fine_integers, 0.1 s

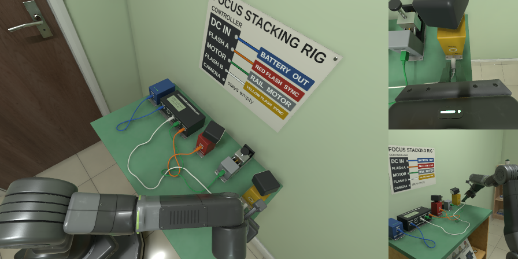R 560 -389 55, 65 -2 -76, -3 -100 -1, 11. Base. Camera 303 -316 701, 46 33 -82, 70 -71 10
56007,-38853,5534,29445,-526,10790,1081,0,0,0

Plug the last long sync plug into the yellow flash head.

56285,-38927,5644,29439,-526,10782,0,15,3,2
